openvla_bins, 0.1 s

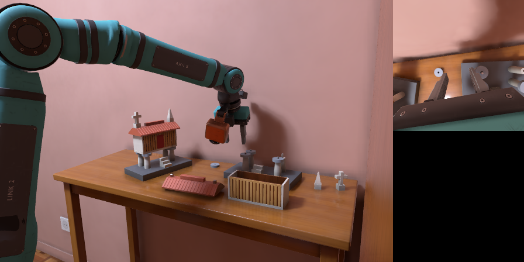R 135 30 1028, 18 86 48, 90 5 -43, 50. Camera 349, -4 -98 -20

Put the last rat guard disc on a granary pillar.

118 134 136 128 128 128 116
